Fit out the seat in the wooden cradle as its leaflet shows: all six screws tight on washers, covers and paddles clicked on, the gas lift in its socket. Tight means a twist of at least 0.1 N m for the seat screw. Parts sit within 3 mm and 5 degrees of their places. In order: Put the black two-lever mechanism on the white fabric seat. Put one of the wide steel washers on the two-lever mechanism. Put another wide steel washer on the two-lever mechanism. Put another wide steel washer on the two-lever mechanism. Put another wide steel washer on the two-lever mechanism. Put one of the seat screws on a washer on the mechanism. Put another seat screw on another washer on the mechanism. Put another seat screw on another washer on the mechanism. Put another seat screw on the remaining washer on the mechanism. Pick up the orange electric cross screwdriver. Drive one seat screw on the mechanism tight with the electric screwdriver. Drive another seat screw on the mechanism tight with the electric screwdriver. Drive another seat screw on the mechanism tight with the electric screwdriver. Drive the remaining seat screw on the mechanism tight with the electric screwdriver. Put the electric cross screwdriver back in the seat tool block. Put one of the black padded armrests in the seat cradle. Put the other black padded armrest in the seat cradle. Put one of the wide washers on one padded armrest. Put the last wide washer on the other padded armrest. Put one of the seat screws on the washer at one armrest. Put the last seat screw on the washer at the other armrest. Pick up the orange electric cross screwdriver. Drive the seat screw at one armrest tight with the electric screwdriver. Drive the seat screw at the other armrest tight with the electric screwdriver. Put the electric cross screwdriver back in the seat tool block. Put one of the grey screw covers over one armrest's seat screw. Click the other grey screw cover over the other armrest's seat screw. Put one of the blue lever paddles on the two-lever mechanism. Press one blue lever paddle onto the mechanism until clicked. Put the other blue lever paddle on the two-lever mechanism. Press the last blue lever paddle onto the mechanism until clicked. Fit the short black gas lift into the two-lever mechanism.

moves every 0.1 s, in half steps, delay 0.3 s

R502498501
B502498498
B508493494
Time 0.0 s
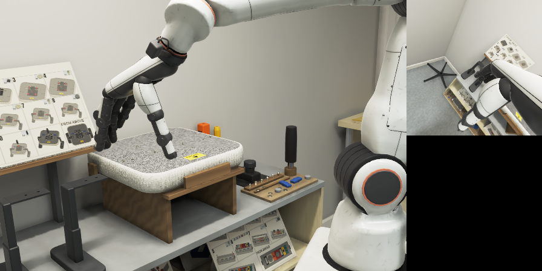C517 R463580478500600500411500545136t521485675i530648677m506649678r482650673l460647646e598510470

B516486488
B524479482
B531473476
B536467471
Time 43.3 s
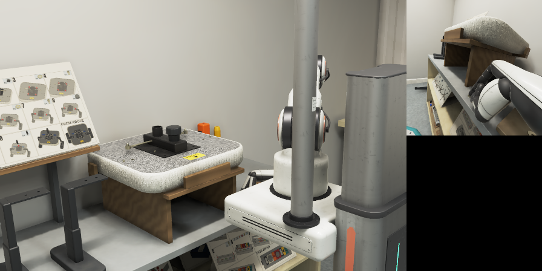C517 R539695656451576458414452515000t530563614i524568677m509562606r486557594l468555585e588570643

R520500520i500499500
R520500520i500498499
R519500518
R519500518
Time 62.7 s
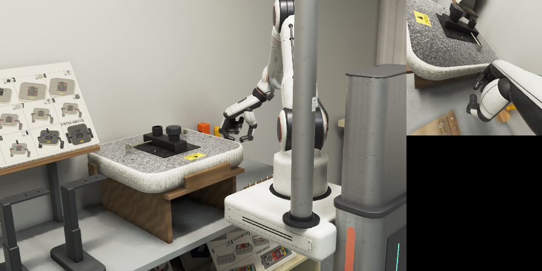C517 R531647696496600500402496517004t524547654i525586657m509561605r486557593l470556584e565524612

R549594486
R544584487
R534568487
R524546490
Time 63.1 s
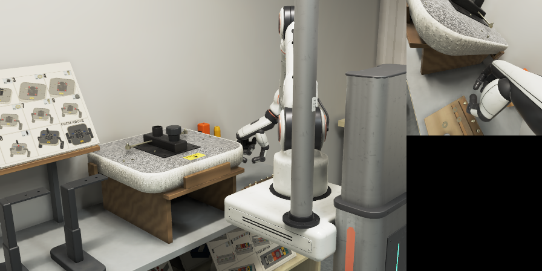C517 R544671693496600500403496522004t524547654i525586657m509561605r486557593l470556584e572532622

R513526495
hold
hold
R500498497
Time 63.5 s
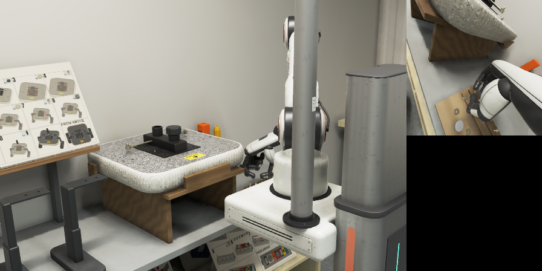C517 R550682692496600500403496522004t524547654i525586657m509561605r486557593l470556584e576538627

hold
hold
hold
R497498498
hold
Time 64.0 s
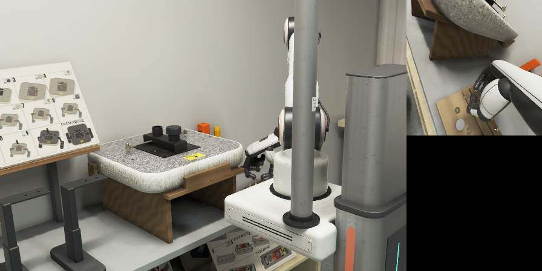C517 R550683692496600501403496522004t524547654i525586657m509561605r486557593l470556584e576538627

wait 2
R500506497
R500514497
R500528497
R500538500
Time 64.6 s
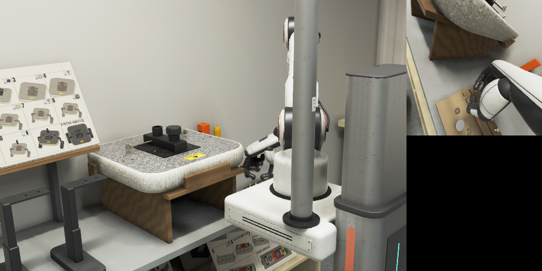C517 R550683692496600501403496522004t524547654i525586657m509561605r486557593l470556584e576538627

R498536499
R500528497
R500518497
R501510498
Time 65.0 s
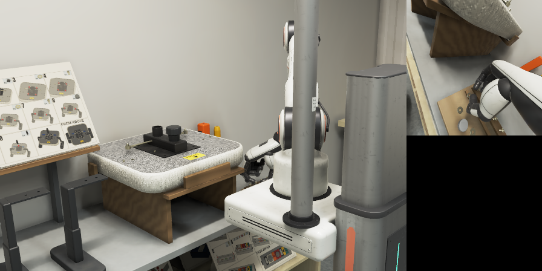C517 R549690692496600500403496522004t524547654i525586657m509561605r486557593l470556584e576543632

R500504497
hold
hold
hold
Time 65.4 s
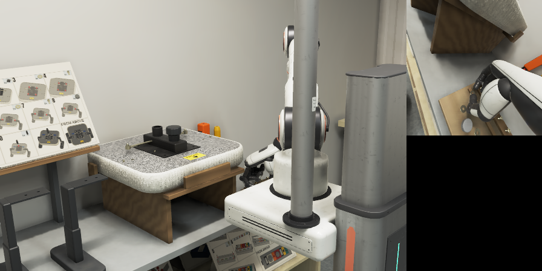C517 R549694692496600500403496522004t524547654i525586657m509561605r486557593l470556584e577545633

Rt500505500i501495500
hold
Ri501495500
R501500498t500503500i500500499
R501500498t500500499i500497498m500501499
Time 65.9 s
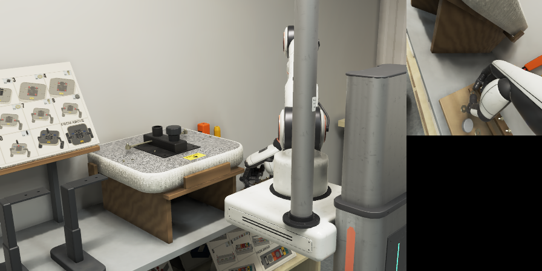C517 R549694692496600501403496522001t524550654i526583657m509561605r486557593l470556584e576545633

Rt500502498i500495497m500500496r500500496l500500497
Rt500501499i500495498m500499495l501500496
Rm500500495r500500496
Rm500500495r500500496l501501496
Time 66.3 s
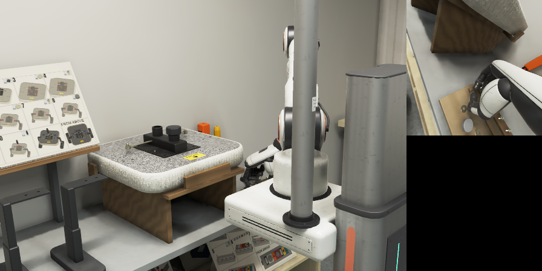C517 R549694692496600501403496522000t524552655i526583657m509561605r486557593l470556584e577545633

Rm500500495r500500496
Rt501503498i501496498m500500496r500501496l500501497
R501494498m500501496r500501497l500501497
R501486498r500501497l500501497
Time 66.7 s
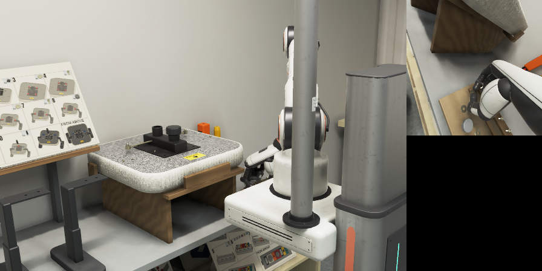C517 R549694692496600501403496522000t524551654i526582657m509562598r486557588l470556579e577545633

R500476497t500503499m500501497r499501497l500501498
R500468497t500502500i500497499m500501499r499502498
R497454498m500500502r500501501l501500501
R494434498t500502499l501499502
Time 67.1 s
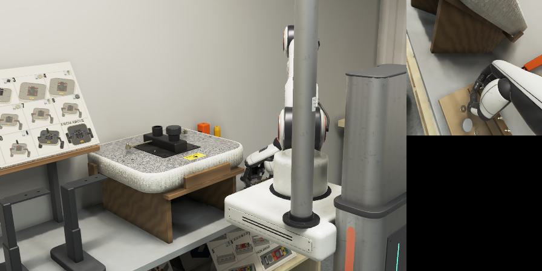C517 R550692692496600501403496522000t525551654i526582657m509562593r486558583l469558575e576543632

R488414499m500499503r500500502l501499502
R480402498r500500502l500499502
R471396496
R463396496t500503499r499500500
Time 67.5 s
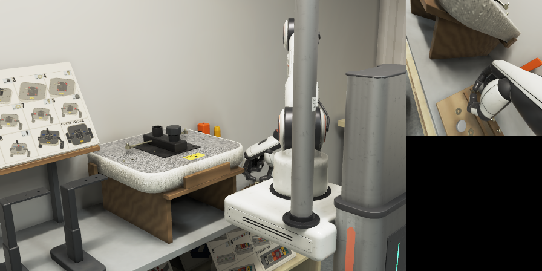C517 R549680692496600501403496522000t525550655i526582657m509562594r486559584l470558576e575535625

R456398496t500504498i501496498m500501499r499501498l501501499
R449402496m500501498l501501498
R440404494m500501497r500501497l500501497
R435412495
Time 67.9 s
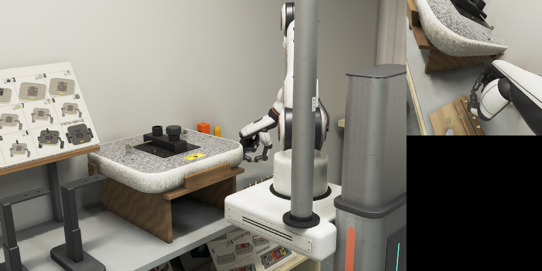C517 R542658691497600502403496522000t524550654i526582657m510562595r486559585l469557578e570524612

R427418495499496502500r500501498
R419424494497492500500
R413434495496488499500
R406444494496486499500
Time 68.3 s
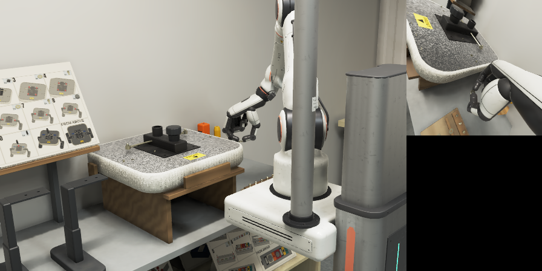C517 R531640690497600501403497522000t524551654i526582657m510563592r486560582l469558575e565518603

R401454494497486500500
R397464493497486500500
R393474492496484499500
R391486494496484499500l501500500
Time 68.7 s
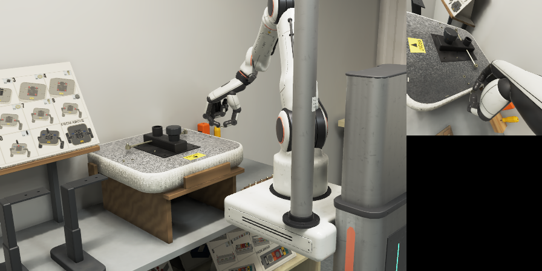C517 R509625688499600499401499513000t524551654i526582657m510563592r486560582l469558574e558516599

R393496492497486500500r500500501
R394504493497486500500
R400512492497486500500r499500500
R410520495499488502500r500500499
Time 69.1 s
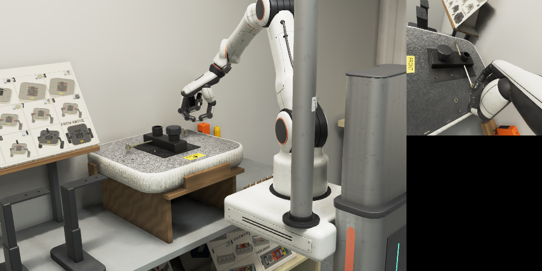C517 R489620687501600496400501503000t524551654i526582657m510563592r486560582l469558574e551519603

R432522496499490502500
R456516496
R480510498500498503500
R496502499
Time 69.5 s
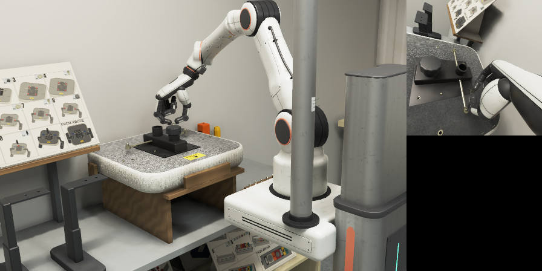C517 R465623685503600493400503491000t524551654i526582657m510563592r486560582l469558574e539528611

hold
Rt500502499i500497499m500500501r500500501l501500501
Rm500500502r500499502l501499502
Rm500499503r500499503l501499503
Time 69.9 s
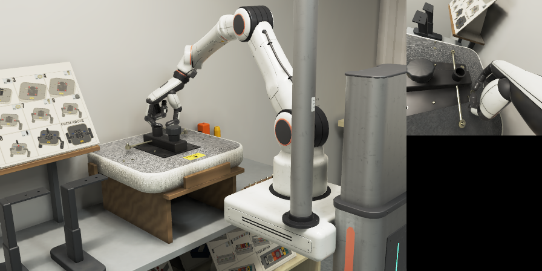C517 R460625685503600493401503489000t524551654i526582657m510563592r486560582l469558574e538529612

hold
R503498500
hold
Rm499500501r500500501
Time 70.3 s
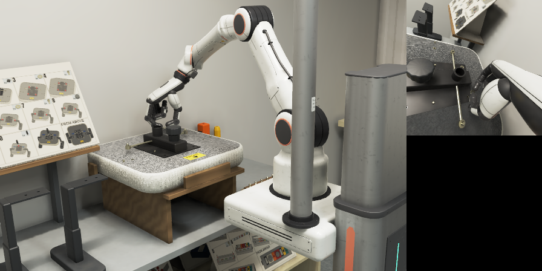C517 R460625685503600493401502489000t524550654i526581657m510563594r486559584l470557576e538529612

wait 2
R503512500
R503524500
R503536500
R503538500
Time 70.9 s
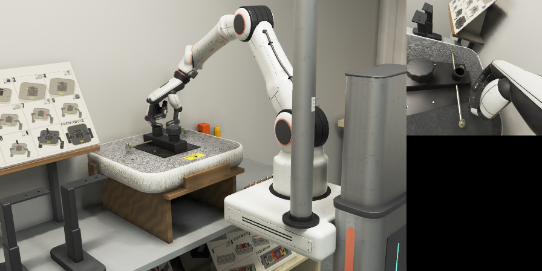C517 R460626685503600493401502489000t524550654i526582657m509562596r486559586l470557577e538529612

R503532500
R503518500502500501500
R501506498
hold
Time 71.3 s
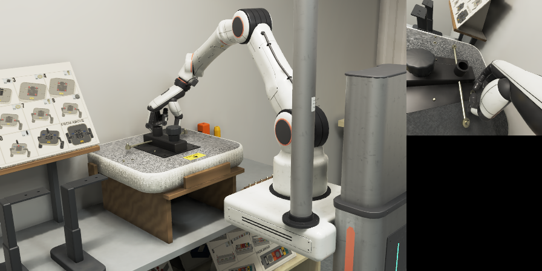C517 R461634685503600493401502489000t524550654i526582657m509562596r486559586l470557577e537531615

hold
Rt500502500i500499500
Rt500501500i500500501
Rt500499500i500501500
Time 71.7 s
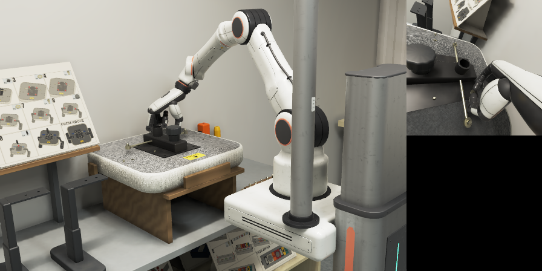C517 R461635685502600493401502489000t524550654i526581657m509562596r486559586l470557577e537531615

Rt500498500i500502500
Rt500497500i499503500
Ri499503500
Rt500499500i499503501
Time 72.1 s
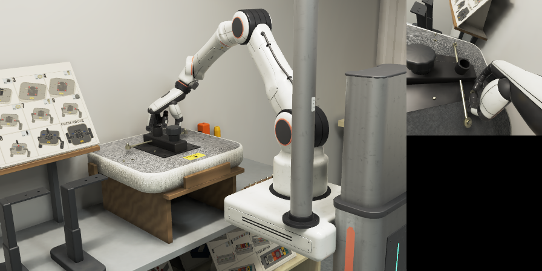C517 R461635685502600493401502489001t524549655i526582657m509562596r486559586l470557577e537531615

Ri499503501
R503492500
R503482500
R506466499i500501500m500500502r500499502l500500501
R516450499m500499504r500498504l500498503
R539444503i500500499m500498505r500498504l501498504
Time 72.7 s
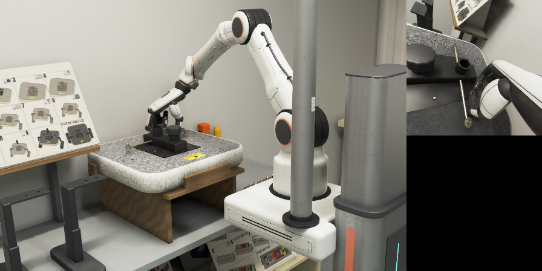C517 R461635685502600493401502489005t524547655i525585657m509562596r486559586l470557577e537531615

R569450510i500499499m500499505r500499504l501498504
R593464515500502500500r500500503l501500503
R603478517500506500500m500501503r500500503
R608490518500510500500l500501502
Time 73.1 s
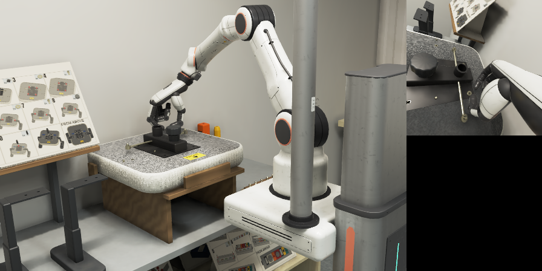C517 R466624686502600494401501489004t524547655i525587657m509560600r486557590l470555581e542526611

R609500516500512500500m500501502
R606512514500510500500m500501502
R607522512500510500500m500501502
R603534510501510498500
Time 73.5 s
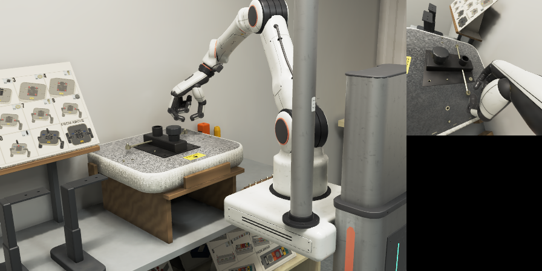C517 R488621690500600495400500495005t524547655i525586657m509560603r486557593l470555584e551522607

R600544505501512498500
R593554500501512498500
R588562497501510498500
R582568495503510500500
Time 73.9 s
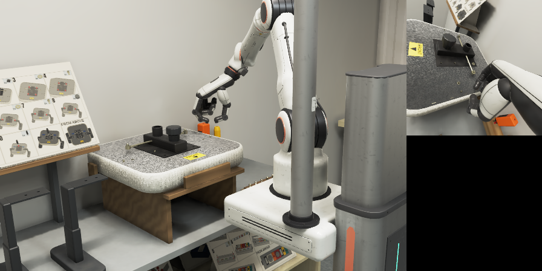C517 R508625693499600496400499502005t524547655i525586657m509561605r486557593l470556584e557521607

R579574490503510500500
R574578486503510500500
R568580484501510498500
R565582485503512500500
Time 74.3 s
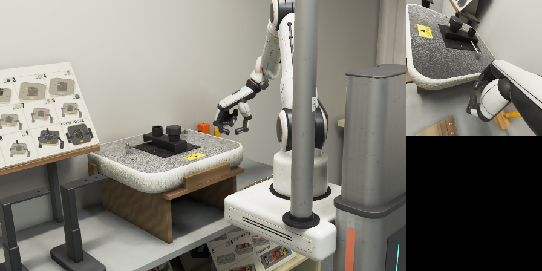C517 R527638694498600497401498511005t524547655i525586657m509561605r486557593l470556584e564522609

R562584482503512500500
R560584481503510500500
R559584483504510498500
R554580482504510498500
